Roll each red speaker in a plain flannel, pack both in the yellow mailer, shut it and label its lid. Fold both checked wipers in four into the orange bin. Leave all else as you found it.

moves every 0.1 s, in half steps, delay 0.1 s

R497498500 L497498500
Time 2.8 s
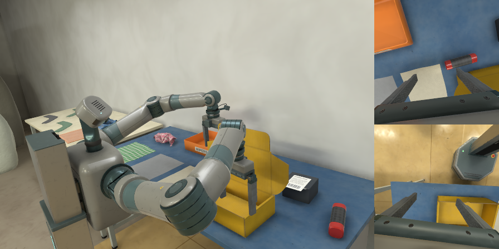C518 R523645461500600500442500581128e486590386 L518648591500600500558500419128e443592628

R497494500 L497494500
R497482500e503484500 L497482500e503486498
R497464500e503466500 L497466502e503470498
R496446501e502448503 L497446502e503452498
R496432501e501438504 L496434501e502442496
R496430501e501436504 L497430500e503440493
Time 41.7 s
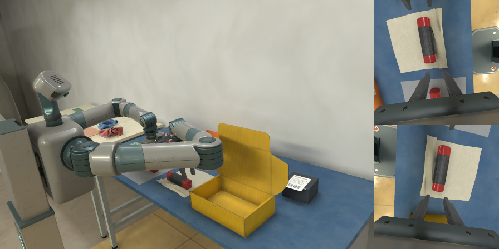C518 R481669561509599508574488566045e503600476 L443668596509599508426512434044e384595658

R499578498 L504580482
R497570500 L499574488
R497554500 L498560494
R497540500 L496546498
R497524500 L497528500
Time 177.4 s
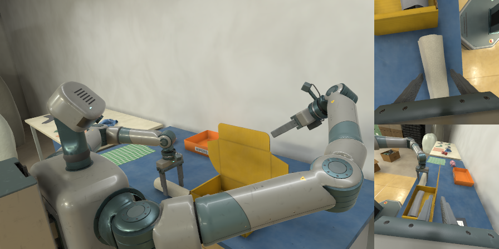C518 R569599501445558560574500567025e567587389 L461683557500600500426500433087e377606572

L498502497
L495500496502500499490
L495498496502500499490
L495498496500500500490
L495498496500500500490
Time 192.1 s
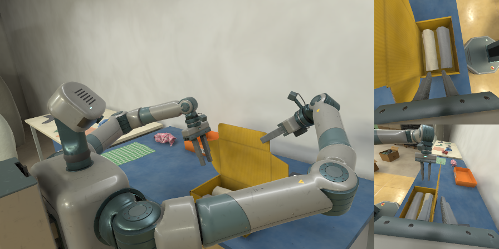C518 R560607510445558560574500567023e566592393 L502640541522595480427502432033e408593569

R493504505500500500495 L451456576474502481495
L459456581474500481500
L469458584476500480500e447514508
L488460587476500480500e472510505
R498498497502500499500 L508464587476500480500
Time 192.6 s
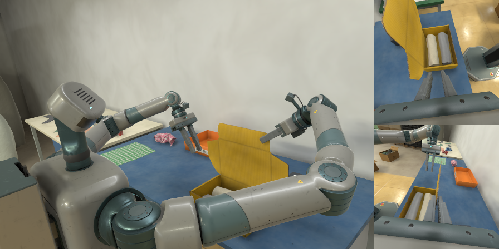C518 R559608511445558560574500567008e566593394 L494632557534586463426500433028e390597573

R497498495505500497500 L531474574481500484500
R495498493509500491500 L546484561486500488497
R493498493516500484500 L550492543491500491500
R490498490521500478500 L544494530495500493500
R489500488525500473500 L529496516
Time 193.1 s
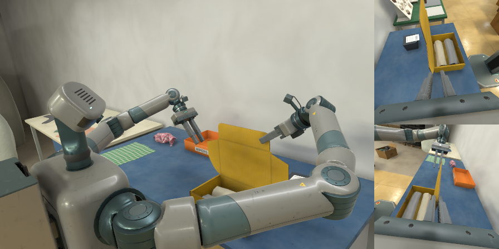C518 R558609511448557563574493567008e567593391 L500628571542578453426499433025e394599572

R488500486527500469500 L515496507
R485502486530500466500e503516439 L504498502
R485504486531500464500
R485506486532500462500
R488508486532500462500
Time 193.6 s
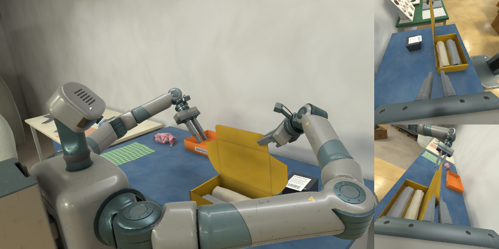C518 R556609509460553575569464563010e568596379 L503628573543577453426500433025e398599572

R489512488532500462500
R489514488532500462500
R490516490530500466500
R493516490525500470500
hold
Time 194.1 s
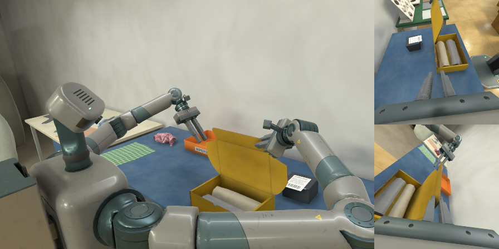C518 R553610506472543586557435551011e568601367 L502628573543577453426500433025e399599572

hold
R502508499502500496500
hold
hold
hold
hold
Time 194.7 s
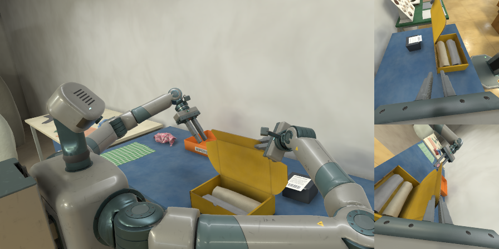C518 R553610506474540588552429548010e567604364 L503628573543577453426500433025e399599571

hold
L500498497
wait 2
R500508497505502494500 L500498497
R499512496511502487500
R497516495517502478500
R497518495522500472500
R495520493527500466500
R495522493531500464500
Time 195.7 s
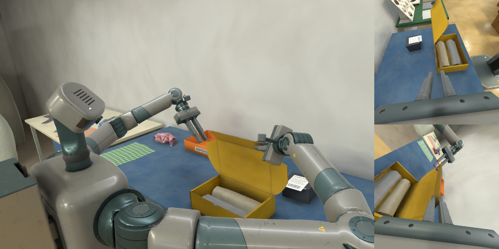C518 R552611505478535591546421541010e567606361 L503628573543577453426500433025e399599571

R495524493532500462500
R495524493532500462500e490536475
R497524495532500462500
R497524495532502462500
R496526498532502462500
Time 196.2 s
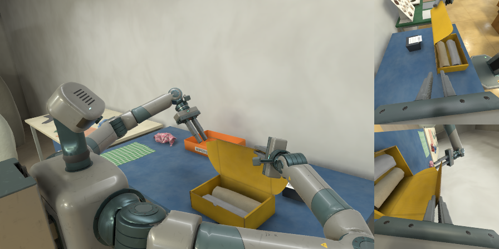C518 R552615504484518597524405522009e565613354 L503628573543577453426500433025e399599571

R496526498532500462500
R497524500534500461500
R500524500534500461500
R501524502532500462500
R501522502532500462500
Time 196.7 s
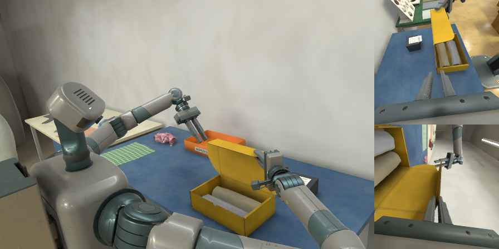C518 R551619504487499599498400498009e563621352 L503628573543577453426500433025e399599571

R501520502525500470500
hold
hold
hold
R501504502500502500500
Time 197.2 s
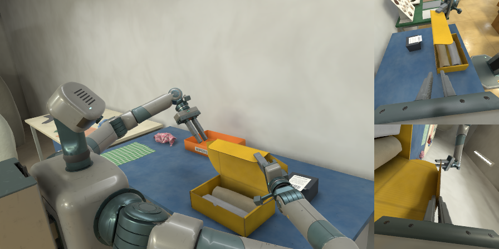C518 R551621504485485598481404482009e562623353 L503628573543577453426500433025e399599571

hold
hold
R501504502500500500500
hold
hold
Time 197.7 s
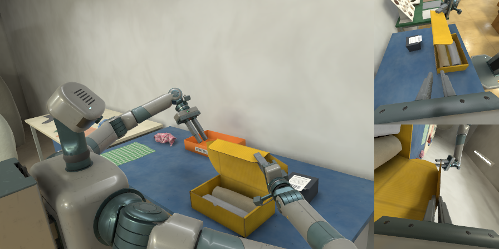C518 R551621504486484598480404482009e562624353 L503628573543577453426500433025e399599571

hold
hold
R497498500500500500500
hold
hold
hold
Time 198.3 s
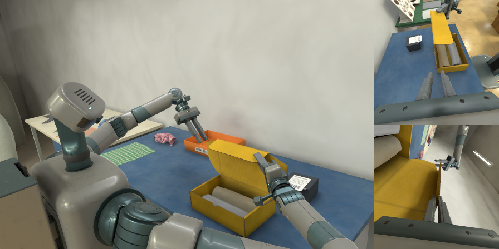C518 R551621504485484598480404481008e562624353 L503628573543577453426500433025e399599571

R500502500
R500506500502500496504
R501516502509502489500
R502522503517502478500
R503524505524502471500
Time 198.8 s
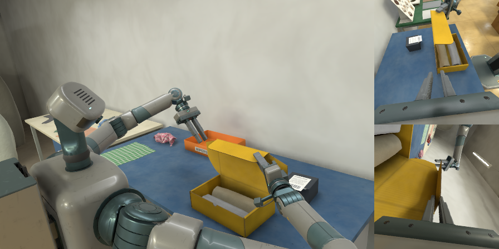C518 R551621504485482597477405478013e562624353 L503628573543577453426500433025e399599571

R505522507527502469500
R505520507528502468500
R505518507527500469500
R505518507524500471500
R505516507520500476500
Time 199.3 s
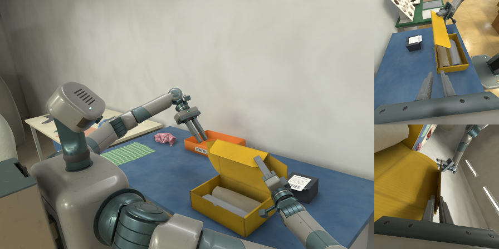C518 R552625504480467592458418461013e561630358 L503628573543577453426500433025e399599571

R505514507516500481500
R503510505511502487500
hold
R502508503500502497500
R501506502
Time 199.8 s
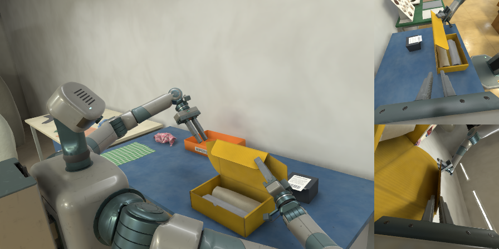C518 R552626505476460589450427454013e561634363 L503628573543577453426500433025e399599571

hold
hold
R501502502492500506513
R500500500488500514526
R498496497482500520500
R495492493480500524510
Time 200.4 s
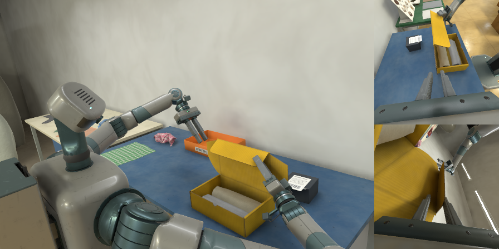C518 R552626505477463590452423457040e561633362 L503628573543577453426500433025e399599571

R495490493479500522500
R495490493481500521500
hold
R496496498493500507500
hold
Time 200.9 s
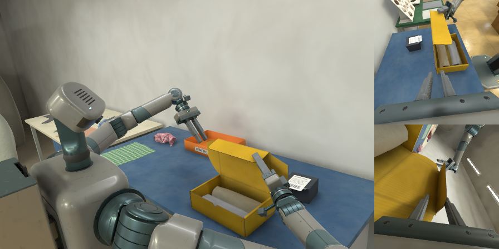C518 R552625505482472594464413467050e561630357 L503628573543577453426500433025e399599572

hold
hold
R498494497493500510506
R497488495482500520512
R494484495473500531500
R494482495468500535504
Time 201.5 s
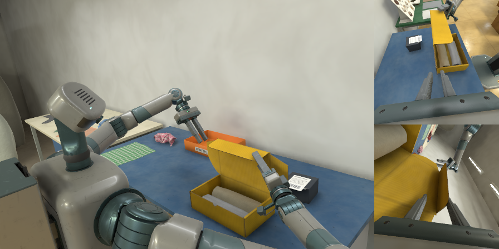C518 R552624504483475595468410471062e562629356 L503628573543577453426500433025e399599571

R492482496468500535500
R495482496470500534500
R493484497476500529500
R495488496480500524500
R493492497
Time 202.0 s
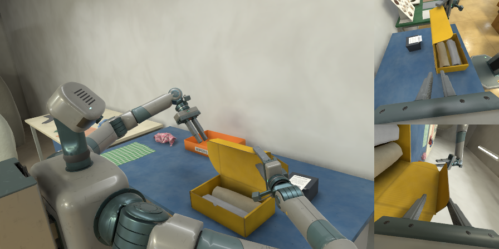C518 R551621504487493599490401491066e562625352 L503628573543577453426500433025e399599571

R496494498493500507500
hold
hold
hold
R496494498495500506500
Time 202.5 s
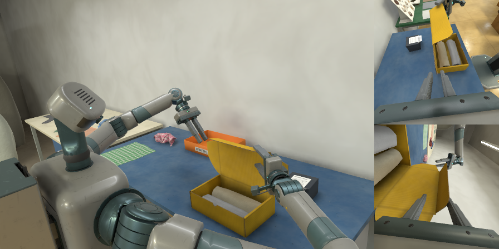C518 R551620504487498599496400497066e562625351 L503628573543577453426500433025e399599571

R496490498488500514500e501504504
R497484500479500525500e504494509
R496482501473500531500
R497480502469500536500
R498480501468500538500
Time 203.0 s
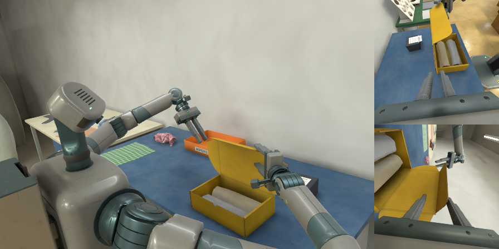C518 R551619504487506599507400507066e562624352 L503628573543577453426500433025e399599571

R501480502468500538500
R502480503467500536500
R502480503468500535500
R502482503470500534500
R501484502474500529500
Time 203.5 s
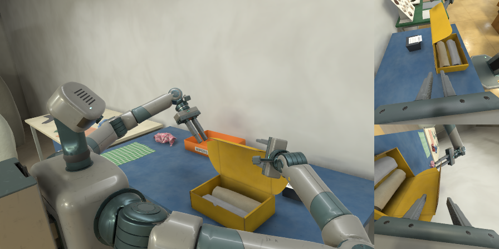C518 R552615504483525595531410529066e565616357 L503628573543577453426500433025e399599571

R501488502480500524500
R500490500486500515500
R500494500
hold
R497500500500500500500
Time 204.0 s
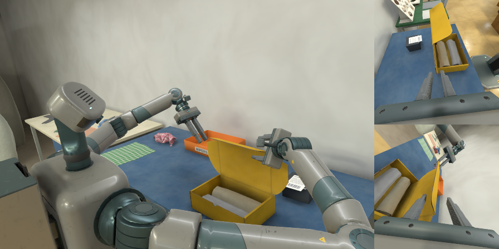C518 R552613505479535591545420541066e566612361 L503628573543577453426500433025e399599571

hold
R499498498
R501494487500500500494
R503486466 L499496498501500502500
R507478441500500500492 L499494498
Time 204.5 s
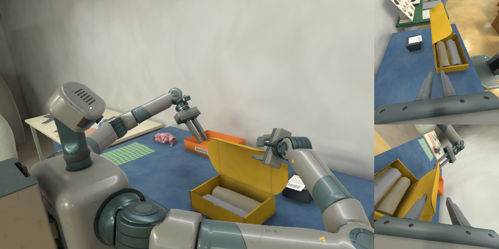C518 R552613505479535591545420541060e566612361 L503628573543577453426500433025e399599572

R514470419e487484430 L499492496504500502500
R517468417497500502494 L499490496504500502500
R519472430489502505500 L499490496505500504500
R520478452480504509496 L499490496505500504500
R524484468469506512500 L500492497
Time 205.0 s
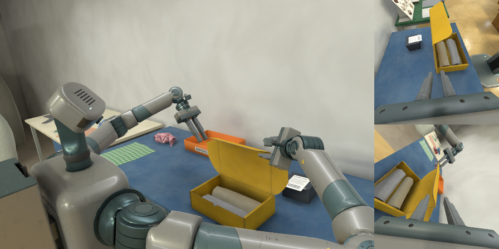C518 R555608491479536591546422542046e564608349 L503627573542578454426500433025e399598571

R525490477462506515496 L500494497505500504500
R527492483460508516500 L499492498
R527492486458508517497 L498492497505500504500
R528492487458508517500 L498490497
R527492493458508517496 L499490496505500504500
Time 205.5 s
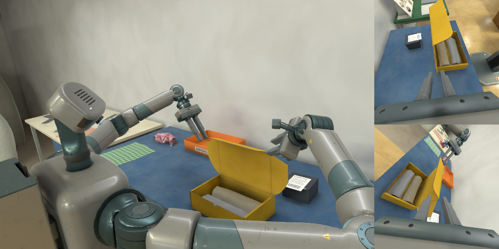C518 R561607487478555581555439557035e566600354 L503626572540581457426500433025e401596571

R527496496458508517500 L500490497
R526498499457508516496 L500492497503500505500
R526498501459508515500 L500492497503500505500
R523498505458508513495 L499492496505500504500
R523500508458510510500 L499490496505500504500
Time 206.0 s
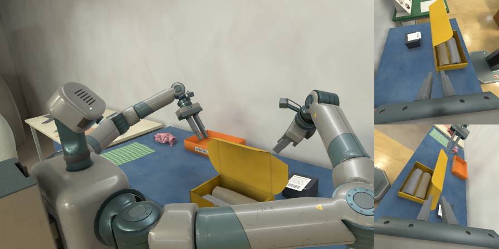C518 R567606486474574563564464568027e567590368 L504624572537583459426500433025e402594571

R525504511457510506493 L499490496505500504500
R532508517456508500500
R539512524455506495494 L499492496504500502500
R542516529455506492500 L498492497505500504500
R544520530457506491491 L498490497
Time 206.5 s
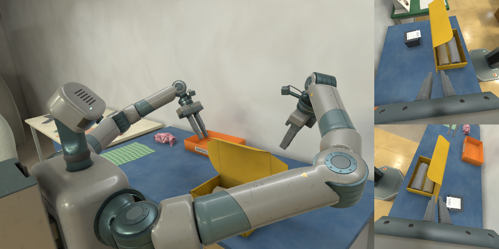C518 R573607489474588540569488572009e566580387 L504623571535585461426500433025e404592570

R541524527457508491500 L499490498503500505500
R535526522457506491500 L500490497503500505500
R525530514457506491500 L500490497505500504500
R516538508464504491500 L501490494505500504500
R505554504 L500490493
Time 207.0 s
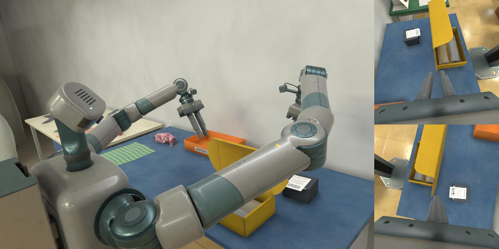C518 R581612495480597512571506570000e558572414 L504621571533587464426500433025e405590570

R500572500489502495500 L500490493504500502500
R498586497 L501492494504500502500
R497584500 L501492494505500504500
R497574500
R496552501
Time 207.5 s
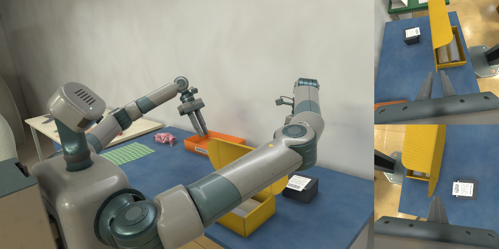C518 R582626496483598503573511568000e557578419 L505620571531589466426500433025e407588569

L499496498
R496510498
R498502497
hold
hold
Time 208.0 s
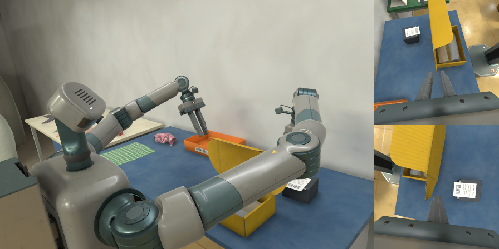C518 R581633496483598503573511568000e558582417 L505620571530589467426500433025e407588569

hold
hold
R499498496
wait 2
R499500496
Re497494510
Re497492510 L498500497e506494501
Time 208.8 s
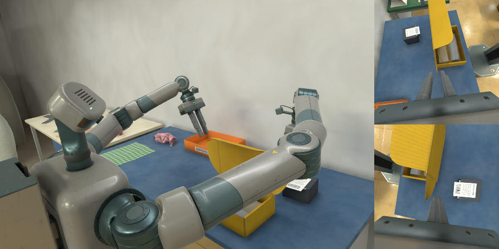C518 R582633496483598503573511568000e558582417 L505620571530589467426500433025e407588569

Re499490508 Le504490499
Re500492507 Le503488500
Re500492507 Le503488500
Re502490506 Le503488500
Re502488506 Le503486500
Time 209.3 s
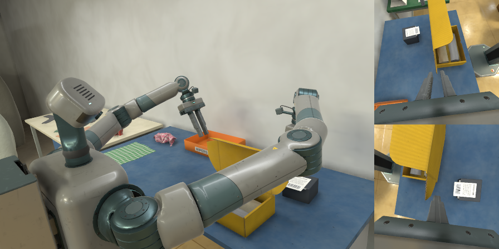C518 R582633496483598503573511568000e558580417 L505620571530589467426500433025e406586570

Re502486506 Le504484502
Re502484506 Le503482500
Re502484506 L499500498e503482500
Re502482506 Le503480500
R499500498e502480506 Le503478500
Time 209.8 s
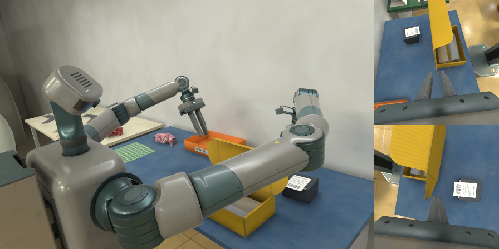C518 R582633496483598503573511568000e559576416 L505620571530589467426500433025e405582570

Re500478507 Le501476502
Re500480507 Le503476500
Re500478507 Le502476499
R498498497e500478507 Le502474499
Re499476508 Le503472498
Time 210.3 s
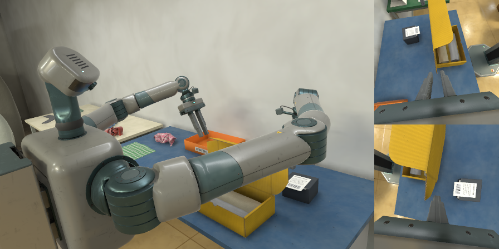C518 R582633496483598503573511568000e560571415 L505620571530589467426500433025e403577571

Re499474508 Le503470498
Re497474510 Le503470498
Re495474511 Le505470497
Re495474511 Le505470497
Re494474512 Le507470495
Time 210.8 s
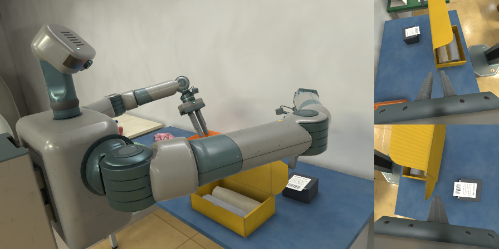C518 R582633496483598503572511568000e561566415 L505620571530589467426500433025e402571571

Re494476512 L498496497e505472497
R498498497e494480512 Le508476497
Re493482515 Le509478496
hold
R498496497e493488515 Le510484497
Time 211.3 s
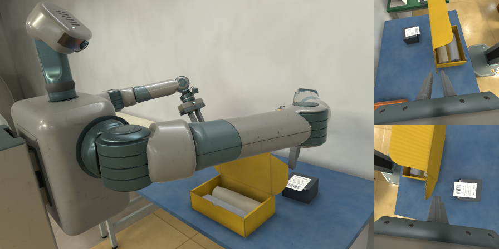C518 R582633496483598503572511568000e560560415 L505620571530589467426500433025e402566570

Re494490512 Le510488497
hold
Re495494513 Le510492497
hold
L500494497
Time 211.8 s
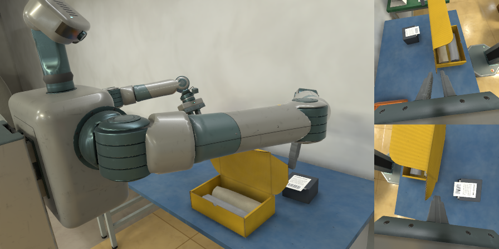C518 R582633496483598503573511568000e560558415 L505620571530589467426500433025e401563570

hold
hold
L503508493
L508524487
L515544480
L519558474
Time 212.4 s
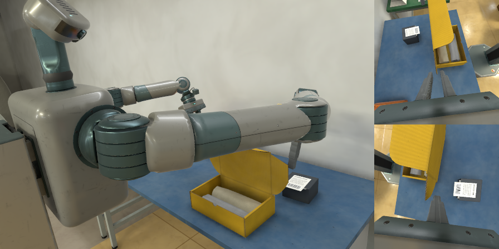C518 R582633496483598503573511568000e560558415 L505622570530589467426500433025e402563570

L522568472
L521570471
L519558474
L514542478
L506524488
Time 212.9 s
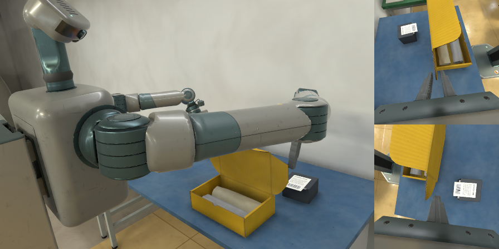C518 R582633496483598503573511568000e560558415 L510635565530589467426500433025e406570568

L503510493
hold
L499498498500500500495
hold
L498496497500500500495
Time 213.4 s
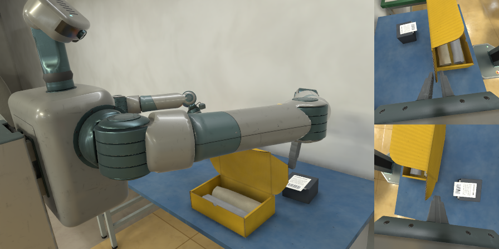C518 R582633496483598503573511568000e560558415 L511637564530589467426500433020e407572567

hold
L498496497500500500495
hold
L499498498500500500497
hold
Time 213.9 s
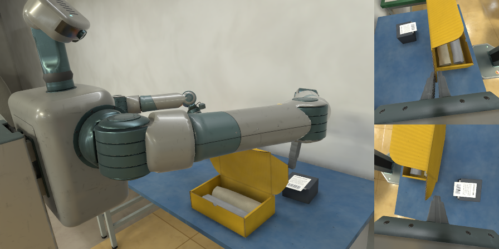C518 R582633496483598503573511568000e560558415 L511637564530589467426500433004e407572567

L500498497500500500497
hold
hold
R495494496
R493492493 L498498497
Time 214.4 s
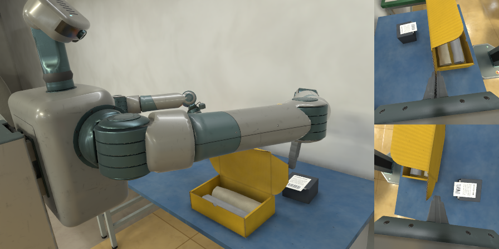C518 R582633496483598503572511568000e560558415 L511637564530589467426500433003e407572567

R489492488 L497498495500494500505
R488494486 L494498492500488500500
R488496486 L492498489500478500500e479498505
R487498489 L491498487500470500500e471494508
R489498491501500502500 L488498484498464501500
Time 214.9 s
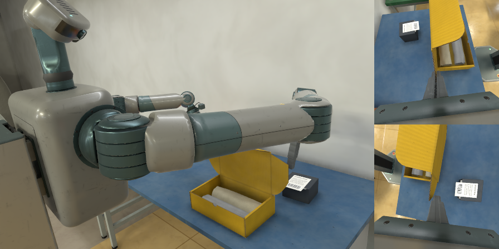C518 R580632494483598503572511568000e561557412 L510637564533589469431501427003e404572568

R489500491504500502500 L487498482498460501500
R489498491506500505500 L487498482498456501500
R485498489509500506500 L488498479498452501500
R480498490509500506500 L489498478500450500500
R477498489509500506500 L491498477500450500500
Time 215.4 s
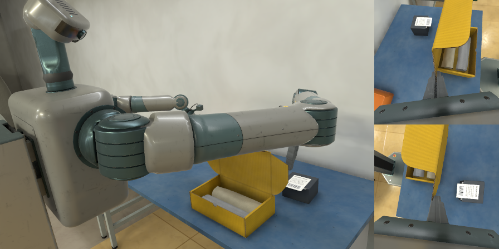C518 R578632493481598506572510568000e562558409 L508637561541589480455501410003e396571569

R476498490510500507500 L493498476498450501500
R474498491510500507500 L493498476498450501500
R473500493510500507500 L495496476498450501500
R471500494510500507500 L495496476498450501500
R470500496510500507500 L497496475498450501500e518502497
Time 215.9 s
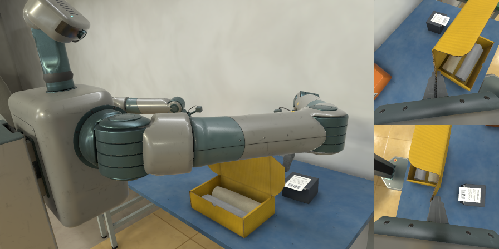C518 R574632491477596512572509569000e564560402 L507637557545589496489501401003e391571570

R472500498509502506500 L500496476498450501500
R471500501508502504500 L501496474498450501500
R472498503507502503500 L503496476497450500500
R473498504507500503500 L504496475499450498500
R473498504507500503500 L505496477499450498500
